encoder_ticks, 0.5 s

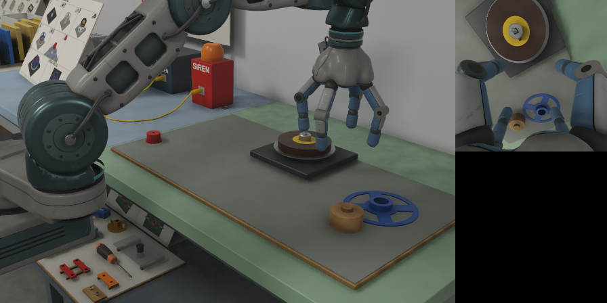R joints 82 -66 43 53 -1 84 61, 557 -301 958, 0 0 -100, 25 -97 0, 116, tips 0 -68 157, 67 0 158, 0 67 158, -67 0 158. Torso joints 532. Base. Camera -233 -875 1308, 62 69 -38, 75 -67 0
2983,1298,2536,2647,2035,3007,2738,116,0,-68,157,67,0,158,0,67,158,-67,0,158,532,0,0,2048

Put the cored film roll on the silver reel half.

3004,1426,2617,2591,2055,2983,2716,116,0,-68,157,68,0,158,0,67,158,-68,0,158,533,0,0,2048
